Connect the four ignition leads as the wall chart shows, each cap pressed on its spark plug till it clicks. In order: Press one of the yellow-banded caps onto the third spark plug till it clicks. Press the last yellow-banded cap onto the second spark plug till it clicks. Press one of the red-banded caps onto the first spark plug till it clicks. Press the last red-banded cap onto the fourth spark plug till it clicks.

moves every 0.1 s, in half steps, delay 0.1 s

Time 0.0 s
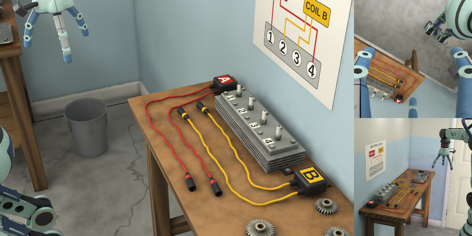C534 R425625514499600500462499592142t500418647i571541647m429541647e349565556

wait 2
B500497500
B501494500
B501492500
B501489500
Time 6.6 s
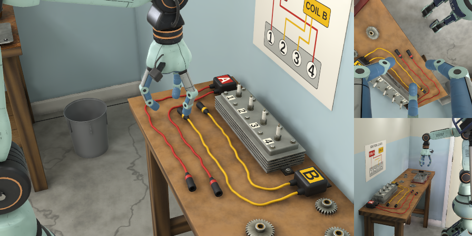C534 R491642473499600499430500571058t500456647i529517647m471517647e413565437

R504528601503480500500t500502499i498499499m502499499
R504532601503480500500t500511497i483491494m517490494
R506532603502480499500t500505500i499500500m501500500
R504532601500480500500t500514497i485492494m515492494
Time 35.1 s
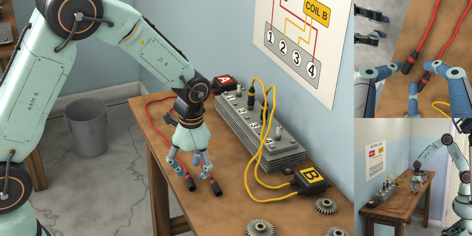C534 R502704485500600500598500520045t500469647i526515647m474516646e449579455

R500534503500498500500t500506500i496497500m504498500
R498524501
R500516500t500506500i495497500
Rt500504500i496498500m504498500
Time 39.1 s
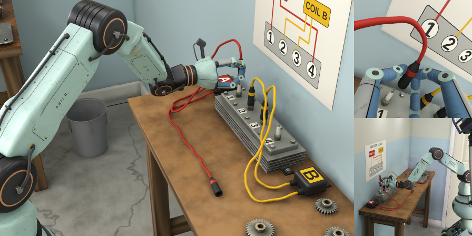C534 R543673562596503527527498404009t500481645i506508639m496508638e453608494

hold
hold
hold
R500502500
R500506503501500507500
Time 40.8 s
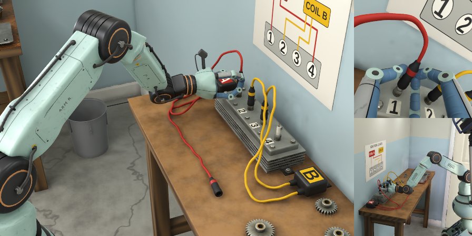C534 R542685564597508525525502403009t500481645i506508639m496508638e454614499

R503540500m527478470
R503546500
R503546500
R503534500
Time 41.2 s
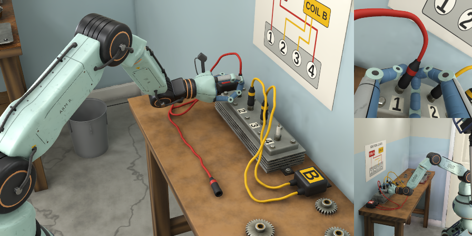C534 R542687564597507525525503403009t500481645i508507640m498508638e455617500

hold
hold
R504522502
R504510502t500538472i467479468m523480472
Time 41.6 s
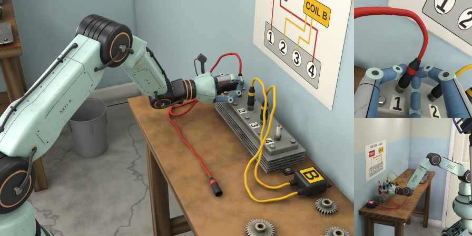C534 R542688564597507525525503403010t500480645i509507640m499507638e455617500

R506502500t500534478i472482476m519482480
R504494499t500525487i480487486m514488488
R504488499t500509496i493495496m505495496
R506482498t500499500i501500500m501500500
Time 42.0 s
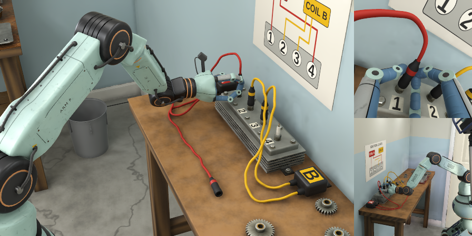C534 R542687564596509525525502403010t500480646i507507640m497508639e455615499

R506474498t500497500i503501501m499501500
R505470496t500496500i505502501m498502500
R500486497t500491500i511505503m486506504
Rt500490500i513506504m483506506
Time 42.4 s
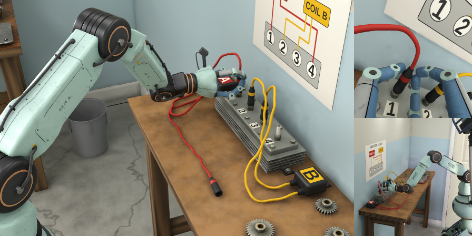C534 R543682563596509525525502403017t500475646i511509641m495509639e454612497

Rt500494500i512505504m483505506
Rt500499500i508504503m488503504
R496498498i505502502
R479494491494496502500m496501501
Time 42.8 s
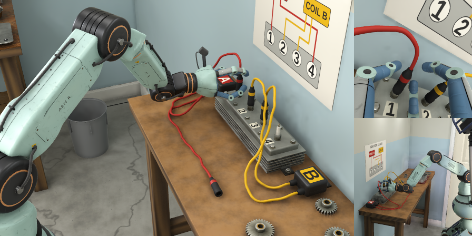C534 R543682563596509525525502403042t500468646i524514646m477515646e454612497

R459486480488490508500
R444480458474480516500m498500500
R440478438461470522500i501500500
R446480420455466525500
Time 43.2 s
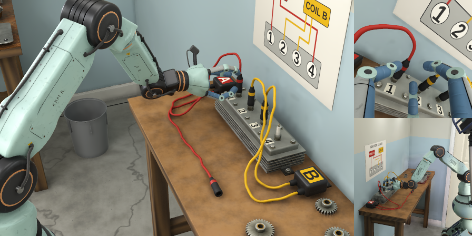C534 R533680557592521533536491407045t500469646i526515647m474515646e450602491

R455486410454464526500
R464492405454466523500
R471494401457468521500
R479498400459472519500
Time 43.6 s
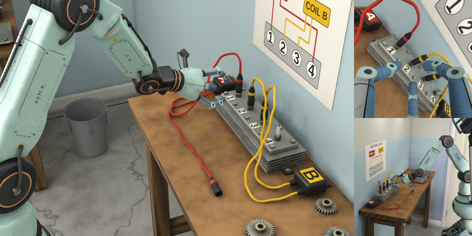C534 R523678538576548544560471426046t500469646i526515647m473515646e443582470

R486502399460474518500
R491506400462474517500
R494510397462474517500
R497514398460476518500
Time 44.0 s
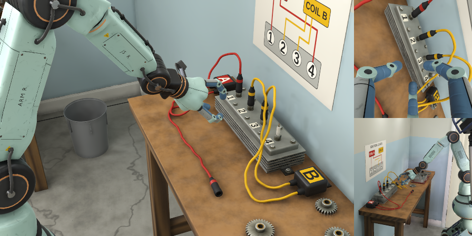C534 R519678517561568541577462449046t500469646i527515647m473515646e437573455

R501520399460474521500
R506526398457472523500
R510534400457470526500
R511542407456464532500
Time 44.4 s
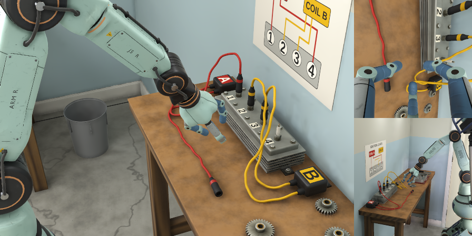C534 R518683496541587528591464478046t500469646i527515647m473515646e435571448

R511548420454458536500
R511552438458458538500
R511552457464462535500
R508548475475474526500
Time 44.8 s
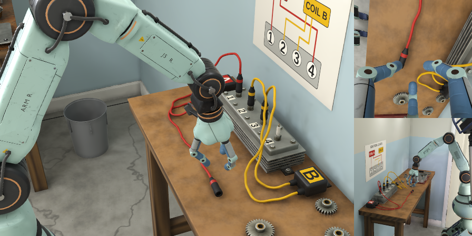C534 R519694480511599508598488514046t500469646i527515647m473515646e446576450

R504538489486488514500
R500522497495496507500
hold
hold
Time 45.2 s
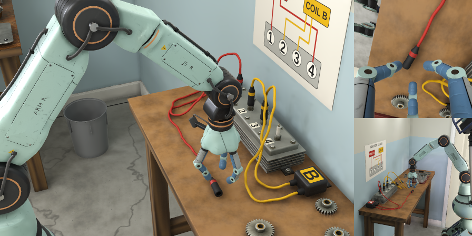C534 R519700477500600500597500524046t500469646i527515647m473515646e456583453

R500500500
R498502501
R495506507
R493514514498498501500
R493528514
R495540510500498500500
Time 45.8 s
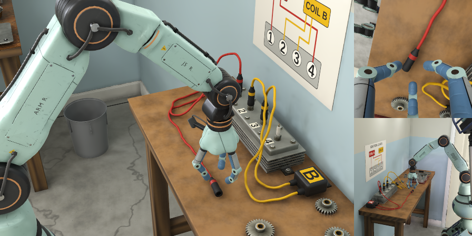C534 R518702479500600500597500524046t500469646i527515647m473515646e456584454

R497540505
R498534501t500504500i496498500m504498500
R500526500
R500516500t500504500i496498500m504498500
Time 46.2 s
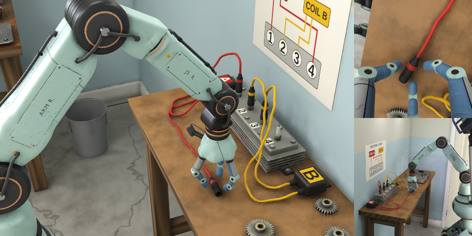C534 R518710480500600500597500525045t500469646i526515647m474515646e460587456

R500508500t500504500i496498500m504498500
Rt500504500m504498500
Rt500504500i496498500m504498500
Rt500504500i496498500m504498500
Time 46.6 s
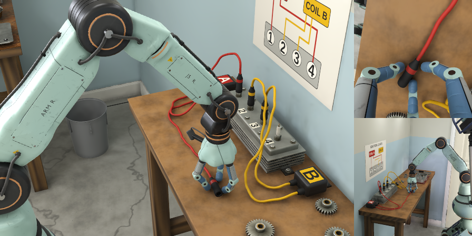C534 R518712480500600500597500525034t500475646i522512647m478512646e461588457

Rt500504500i496498500m504498500
Rt500504500i496498500m504498500
R500502500t500499500i496498500m500499500
Rt500501500i499499500m501499500
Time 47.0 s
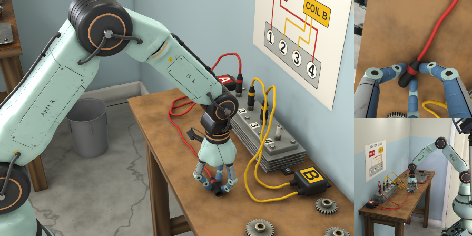C534 R518712480500600500597500525027t500478647i518511647m482511647e461588457

Rt500517492i480488488m521487488
Rt500533480i464479469m537478469
Rt500542468i457474451m543474452
Rt500542467i468476463m531476464
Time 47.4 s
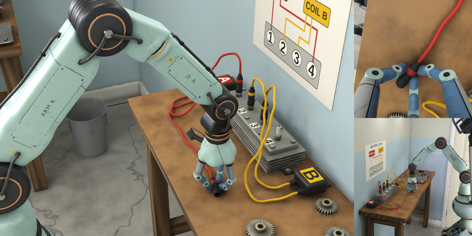C534 R518712480500600500597500525012t500479646i507508642m494508642e461588457

Rt500543466i467477462m528477469
Rt500542467i467478463m527477472
Rt500541469m527476472
R500498500
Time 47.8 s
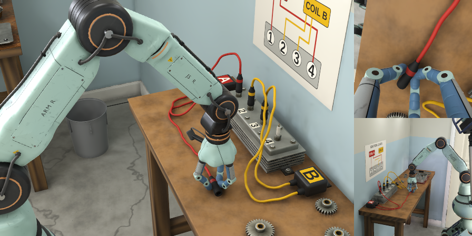C534 R518712480500600500597500525009t500480646i505507640m496507639e461588457

R500480503502502493500
R498460507507506486500t501542466m527474471
R499444511515518477500
R503436516523530468500m526474471
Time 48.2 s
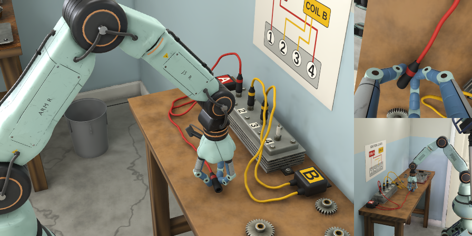C534 R518708481505600502597495523009t500480646i505507640m495507640e457585455

R507436520529536463500t501542467
R511440522533538464500t501542467m525473472
R518444524537538466500
R523448528538540465500
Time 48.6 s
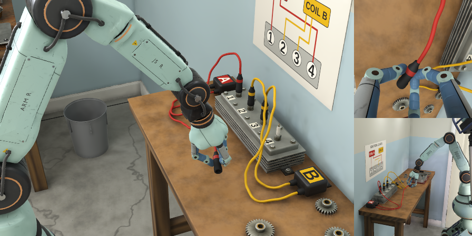C534 R520695485532593516595468495009t500480646i505507640m495507640e444575450

R527454529540538466500t501542466m524472473
R530458535542536470500
R535462536545534473500t501542466m523472474
R541466536548534473500t501542466
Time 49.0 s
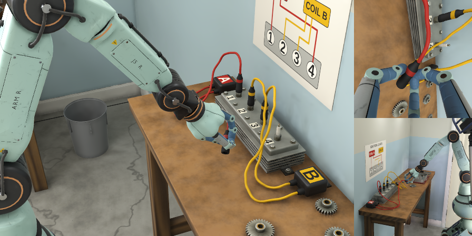C534 R527684492560575528578454458009t500479646i504507640m495506640e438572449

R545470535549532472500t501543465
R550476534551530473500t502543465m522471475
R551482533551528473500t502543465
R554486530552526472500t502543465m521471476
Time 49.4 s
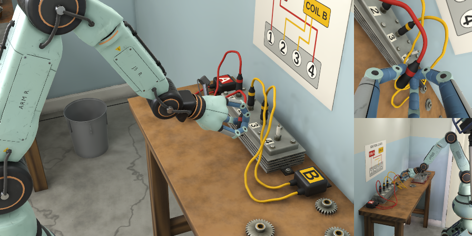C534 R537677499580550533555462426009t500479646i504506641m494506640e443575453

R557490528554524470500t502543464
R558496525554522470500t502543464m521471477
R559500521546518471500t502543464m520471477
R558504516538514473500t502544464
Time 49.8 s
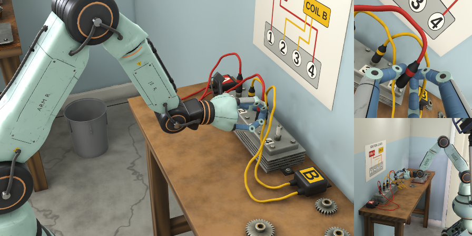C534 R550674505593519531533486407009t500479646i504506641m494506640e456586462

R553504510524510482500t502544464
R544506505511504488500t500542469m534479462
R526502499503502495500
hold
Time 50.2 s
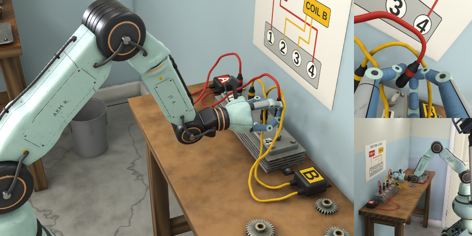C534 R561674508597500526526500403008t500479646i504506641m494506640e466598469

hold
Rm533478463
hold
R500502500498500501500
R502504499496500508500
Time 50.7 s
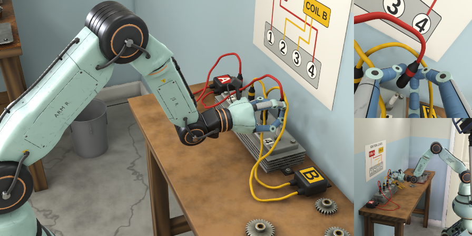C534 R562674508597500525525500403008t500479646i504506641m495506640e466598469

R500508497495500512500
R499514496495500512500
R499518496495500510500
R500520497497500505500
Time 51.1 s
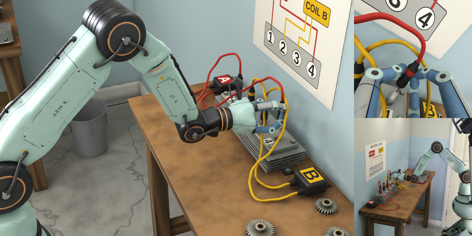C534 R562676507597507525525498403008t500479646i504506641m495506640e465597468

R502522499
R500522500
R500524500
R500524500
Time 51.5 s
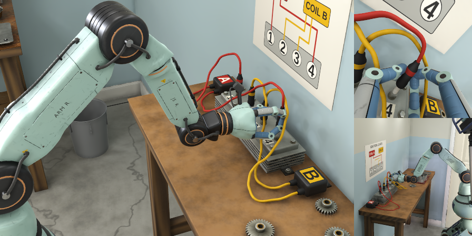C534 R562681507596510525525497403008t500479646i504506641m495506640e467599468

R502524499
R502530499
R502530499
R502534499i467478461
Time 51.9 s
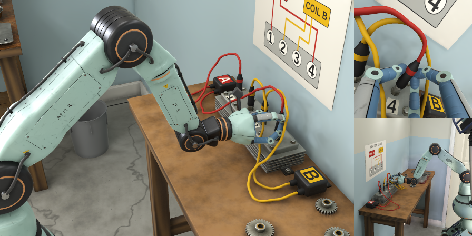C534 R562684507596509525525497403008t500479646i505506641m496506640e469602470

R503540500
R503542500m530478464
R503532500
R504532499
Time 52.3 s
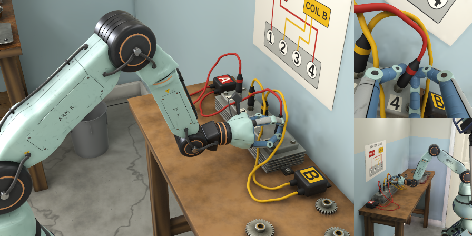C534 R562687507596508525525498403009t500479646i507506641m498506639e470604471

hold
hold
R503520500
R503508500i464478463m529479466
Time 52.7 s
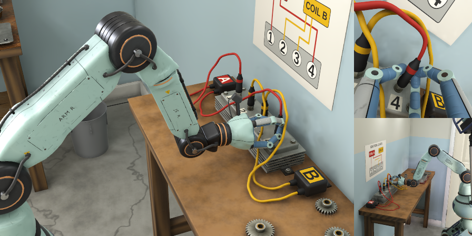C534 R562688507596507525525498403009t500479646i508506641m499506639e471605471

R504500499t500534479i472482476m522484479
R504492499t500513494i494495497m500496499
R503486497t500497500i512505505m483507506
R505480496t500495500i516507505m481508506
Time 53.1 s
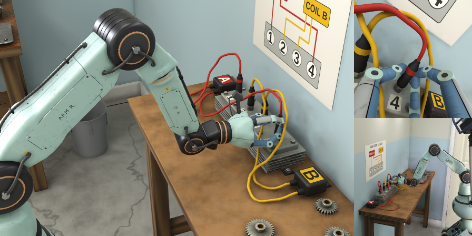C534 R562687507596510525526497403011t500478646i507507642m496507641e470603470

R505474496t500490501i523509505m474510506
R499478496t500490500i520509503m483506503
R490484495t500491500i515507501m492502501
R481488496t500495500i509505501m499500500
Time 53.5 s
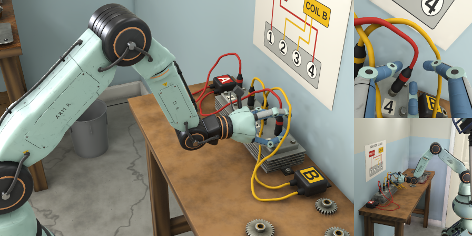C534 R562682506596510525525497403049t500468647i529516647m472516647e468600469

R464484491t500501500
R450478487t500503500i501502500
R439468483t500504500i498500500m501500500
R432462481i497500500
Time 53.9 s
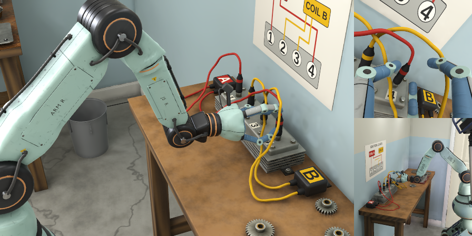C534 R553678504596510525525497403053t500467646i534518647m472516647e463595467

R432456481i496499500
R435452482i496499500
R440452485i496499500
R451456489
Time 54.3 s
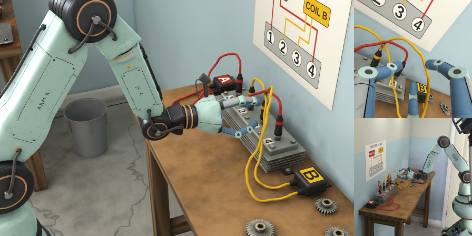C534 R539668500596510525526497403048t500469646i530517647m473516647e453584463

R464466491i498499500
R474476494
R486488496i499499500
hold
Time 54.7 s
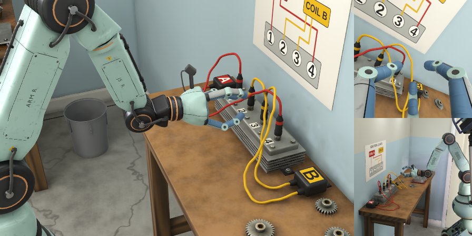C534 R531662498596510525525497403047t500469646i527516647m473516647e444577458

hold
R503500500
hold
R500500500
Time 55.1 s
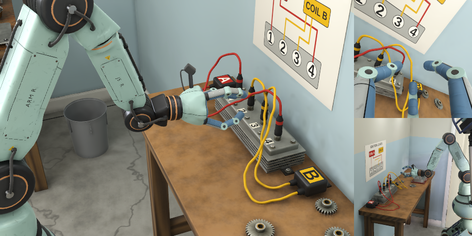C534 R531661498596510525525497403046t500469646i527516647m473516647e443577458

hold
hold
hold
hold
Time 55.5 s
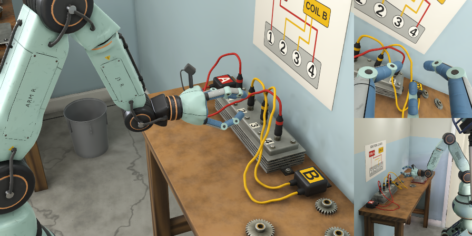C534 R531661498596510525525497403046t500469646i527516647m473516647e443577458

hold
hold
hold
hold
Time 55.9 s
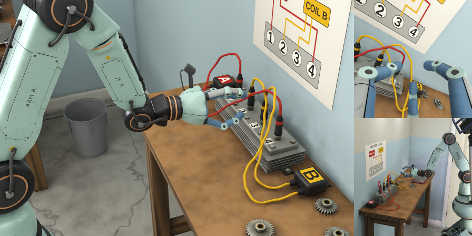C534 R531661498596510525525497403046t500469647i527516647m473516647e443577458

done
